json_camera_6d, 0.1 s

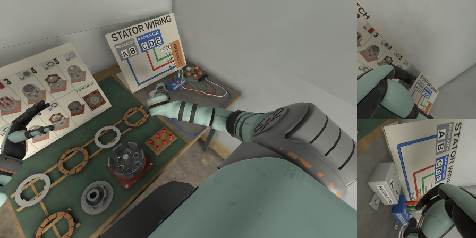R -47 -129 766, 42 0 91, -42 -89 20, 9, tips 14 24 90, 14 55 92, 5 36 62. L -336 -8 405, 79 -58 22, 60 62 -50, 81, tips 13 10 103, 18 -89 104, 3 -89 105. Base. Camera 633, 5 -56 -83
{"right": {"position": [-0.047, -0.129, 0.766], "rotation": [-0.805, 0.460, 0.376, -0.416, -0.888, 0.195], "gripper": 0.009, "thumb": [0.014, 0.024, 0.090], "index": [0.014, 0.055, 0.092], "middle": [0.005, 0.036, 0.062]}, "left": {"position": [-0.336, -0.008, 0.405], "rotation": [-0.152, -0.529, -0.835, 0.601, 0.622, -0.503], "gripper": 0.081, "thumb": [0.013, 0.010, 0.103], "index": [0.018, -0.089, 0.104], "middle": [0.003, -0.089, 0.105]}, "base": [0.000, 0.000, 0.000]}

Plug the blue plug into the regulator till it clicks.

{"right": {"position": [-0.044, -0.107, 0.750], "rotation": [-0.914, 0.258, 0.312, -0.209, -0.961, 0.180], "gripper": 0.009, "thumb": [0.015, 0.024, 0.090], "index": [0.014, 0.055, 0.092], "middle": [0.005, 0.036, 0.063]}, "left": {"position": [-0.336, -0.008, 0.406], "rotation": [-0.151, -0.528, -0.836, 0.601, 0.622, -0.502], "gripper": 0.081, "thumb": [0.013, 0.010, 0.103], "index": [0.018, -0.089, 0.104], "middle": [0.003, -0.089, 0.105]}, "base": [0.000, 0.000, 0.000]}
